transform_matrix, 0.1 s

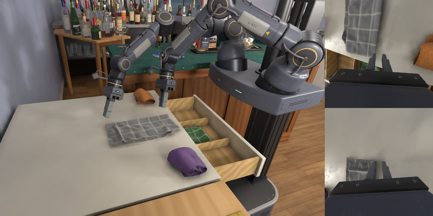R 723 -110 827, 39 32 -86, 12 -95 -30, 18. L 463 -109 827, 24 32 -92, 6 -95 -31, 18. Base. Camera 837 680 1301, -37 -79 -49, -91 41 4
right matrix: 0.912 0.116 0.394 0.723 -0.016 -0.948 0.317 -0.110 0.410 -0.295 -0.863 0.827; gripper: 0.018
left matrix: 0.968 0.065 0.242 0.463 -0.016 -0.948 0.317 -0.109 0.250 -0.311 -0.917 0.827; gripper: 0.018
base: 0.000 0.000 0.000

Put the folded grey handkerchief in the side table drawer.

right matrix: 0.914 0.106 0.392 0.723 0.001 -0.966 0.259 -0.117 0.406 -0.237 -0.883 0.856; gripper: 0.022
left matrix: 0.970 0.021 0.242 0.463 -0.040 -0.968 0.247 -0.112 0.240 -0.249 -0.938 0.856; gripper: 0.022
